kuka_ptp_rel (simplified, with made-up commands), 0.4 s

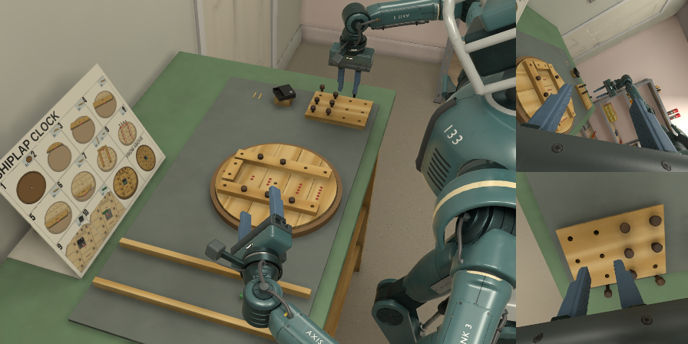R joints 100 92 -107 110 -92 84 -67, 348 -465 104, 0 0 -100, 100 -9 0, 30. L joints 26 71 -31 112 -20 45 -36, 435 182 268, 26 -97 0, -62 -16 77, 73. Torso joints 415. Base. Camera 244 915 1054, 19 -71 -68, -97 -24 -1

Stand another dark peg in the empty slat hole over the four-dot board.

R: PTP_REL {A1 3.06, A2 3.54, A3 -5.73, A4 -10.09, A5 -0.28, A6 -2.93, A7 -13.32}
L: PTP_REL {A1 0.18, A2 0.07, A3 0.02, A4 0.05, A5 0.00, A6 -0.02, A7 0.22}
SET_torso({t1 -1.4})
